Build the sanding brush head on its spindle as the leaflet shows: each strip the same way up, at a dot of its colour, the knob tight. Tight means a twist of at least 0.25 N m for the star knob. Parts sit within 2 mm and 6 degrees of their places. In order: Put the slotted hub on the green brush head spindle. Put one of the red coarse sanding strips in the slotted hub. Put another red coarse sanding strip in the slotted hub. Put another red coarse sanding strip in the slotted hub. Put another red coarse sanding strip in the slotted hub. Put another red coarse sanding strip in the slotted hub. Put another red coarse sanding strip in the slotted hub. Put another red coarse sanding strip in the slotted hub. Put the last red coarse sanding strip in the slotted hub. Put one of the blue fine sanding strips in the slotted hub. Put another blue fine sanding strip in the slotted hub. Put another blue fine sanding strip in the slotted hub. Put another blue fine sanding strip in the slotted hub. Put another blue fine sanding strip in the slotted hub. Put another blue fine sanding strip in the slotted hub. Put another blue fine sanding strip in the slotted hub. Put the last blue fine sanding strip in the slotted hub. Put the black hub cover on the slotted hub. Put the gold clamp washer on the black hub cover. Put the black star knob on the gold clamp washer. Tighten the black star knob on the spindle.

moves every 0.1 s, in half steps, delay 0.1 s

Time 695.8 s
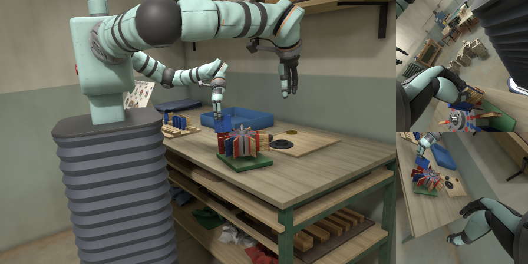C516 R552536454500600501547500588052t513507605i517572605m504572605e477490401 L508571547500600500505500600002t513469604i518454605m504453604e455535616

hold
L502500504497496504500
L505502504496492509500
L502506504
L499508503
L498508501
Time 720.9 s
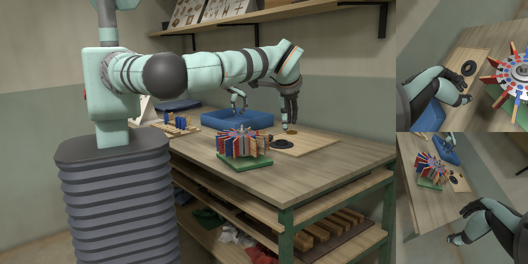C516 R552557454500600501547499588052t513507605i517572605m504572605e477515400 L531574583485599493403484482016t513475605i518446605m504446605e461523635

L471504599501530511500
L467506599500530509500
L463508597501530506500
L459510594502530504500
L453510591503530501500
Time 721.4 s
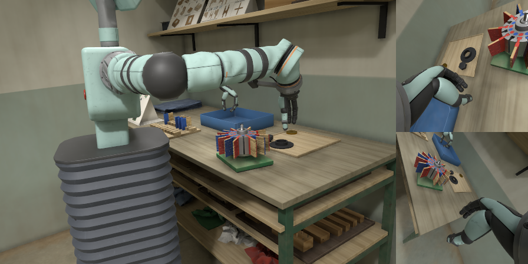C516 R552557454500600501547500588052t513507605i517572605m504572605e477515400 L522576608477597498403477508016t513475605i518446605m504446605e447522646

L448510589502530499500
L444510586500530496500
L441512586499528494500
L439514585500528491500
L435512582499530489500
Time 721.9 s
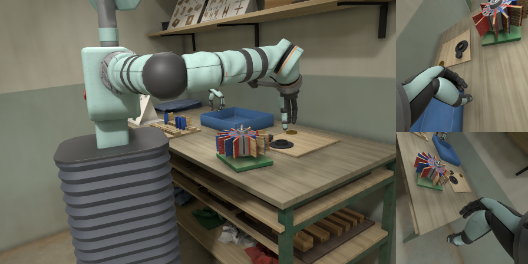C516 R552557454500600501547500588052t513507605i517572605m504572605e477515400 L507580632482598504408481534016t513475605i518446605m504446605e426521654

L434512580497530490500
L434514580494530489500
L434514580494530489500
L434514580495530491500
L434514580495530491500
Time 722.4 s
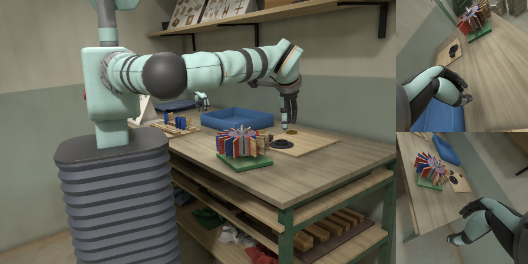C516 R552557454500600501547500588052t513507605i517572605m504572605e478515400 L490584655493600503420493559016t513475605i518446605m504446605e407519657

L438512583495528491500
L444512582497528495500
L450510576498528496500
L460510565499524498500e525536496
L471514547500518500500e531542495
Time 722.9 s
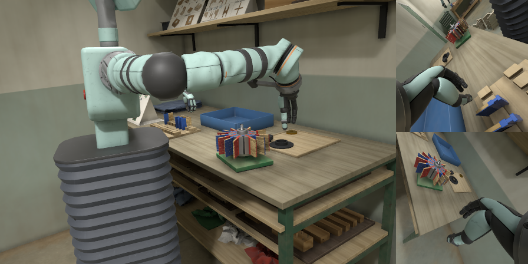C516 R552557454500600501547500588052t513507605i517572605m504572605e478515400 L474588677501600500438501578016t513475605i518446605m504446605e404524656

L485518526503510501500e524536494
L494520510e515524494
hold
L498500496
L499498498
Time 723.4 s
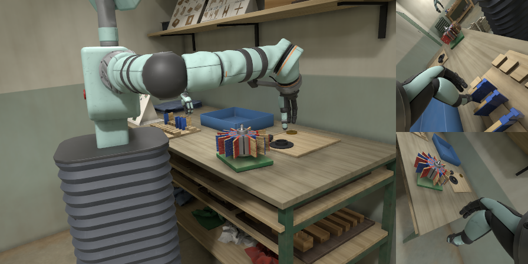C516 R552557454500600500547500588052t513507605i517572605m504572605e478515400 L471592682501600500443500582016t513475605i518446605m504446605e408532655

hold
hold
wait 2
L498496496
L500496496
hold
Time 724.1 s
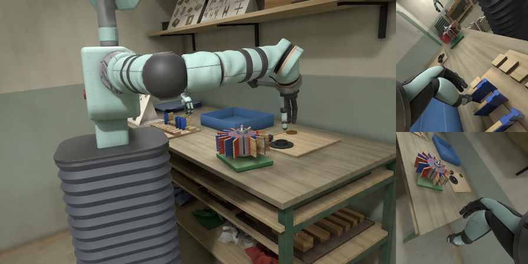C516 R552557454500600500547500588052t513507605i517572605m504572605e478515400 L471592682500600501443500582016t513475605i518446605m504446605e409532655

hold
hold
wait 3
L497504499
L497512499498500501500
L499522498
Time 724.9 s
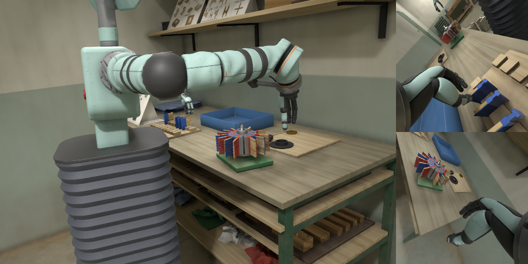C516 R552557454500600500547500588052t513507605i517572605m504572605e478515400 L471593682500600501443500582016t513475605i518446605m504446605e409532655

L499528498
L499522498
L499514498500502500500
L497506499
hold
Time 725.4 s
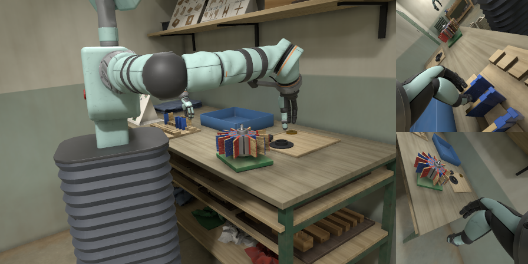C516 R552557454500600500547500588052t513507605i517572605m504572605e478515400 L471600682500600499443500582016t513475605i518446605m504446605e412537653

hold
hold
Lt500494500i500505500m500505500
hold
Li500505500m500505500
Lt500495500i500506500m500505500
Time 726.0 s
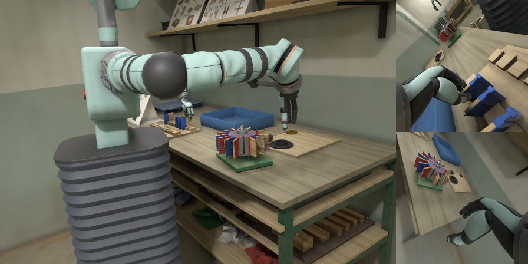C516 R552557454500600500547500588052t513507605i517572605m504572605e478515400 L471600682500600500443500582008t513471605i518450605m504450605e412537653

Lt500495500i500506500m500505500
Lt500499500i500504500m500505500
Lt500494498i500503498m500501499
Lt501488495i499506497m500502498
Lt502483493i499508496m500502497
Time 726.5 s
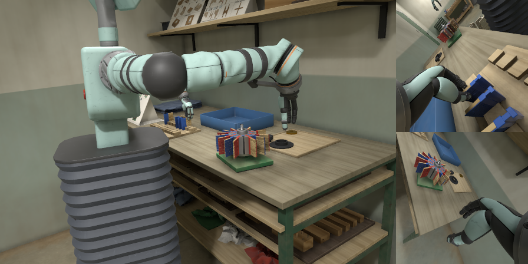C516 R552557454500600500547500588052t513507605i517572605m504572605e478515400 L471600682500600500443500582004t513470605i518454606m503453606e412537654

Lt502485494
L497490499i500510496m500505498
L497480499t501487495
L499462498e490492503
L499440498
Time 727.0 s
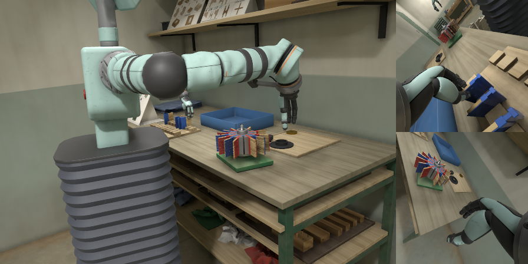C516 R552557454500600500547500588052t513507605i517572605m504572605e478515400 L471597682500600500443500582002t513468604i519453606m503453605e411536654

L502424492
L509414479
L522420461500498500500
L534438441
L543460427497498499500
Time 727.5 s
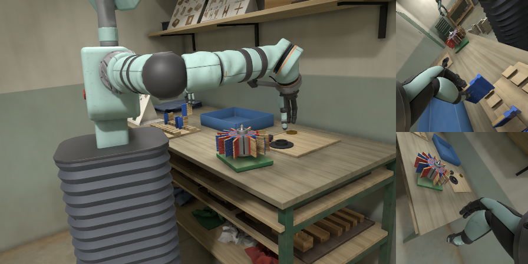C516 R551557454500600500547500588052t513507605i517572605m504572605e478515400 L477576674500600501443499582002t513468604i519454605m503453605e405525656

L548478420497498499500
L551488414499498498500
L552490411499496498500
L552492411
L552492411497498499500
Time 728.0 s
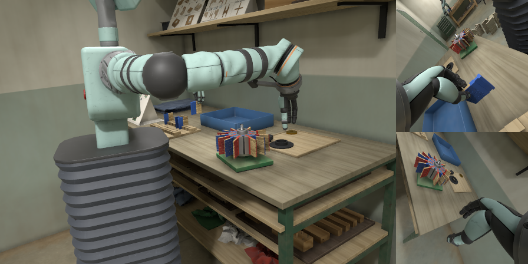C516 R552557454500600500547500588052t513507605i517572605m504572605e478515400 L490572653500600500441500580002t513468604i519454605m503453605e407525656

L553490413
L553490413499498498500
L552490411499496498500
L552490411
L553490413499498498500
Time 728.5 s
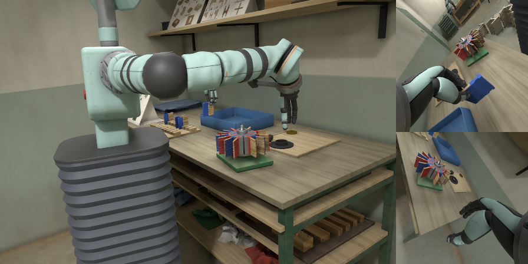C516 R552557454500600500547500588052t513507605i517572605m504572605e478515400 L505570629500600500439500579002t513468604i519454605m503453605e419530654

L551490414
L551490414500496500500
L551490414
L551490412499498498500
L551490414499498498500
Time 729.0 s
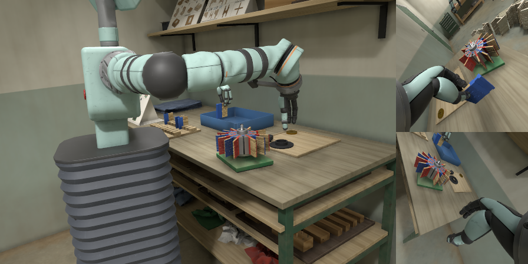C516 R552557454500600500547500588052t513507605i517572605m504572605e477515400 L522569602499600500437500577002t513468604i519454605m503453605e442533646

L550490415499496498500
L550490415
L551490414499498498500t502487495i498510496m501506497
L551490414499498498500
L550492419499496498500
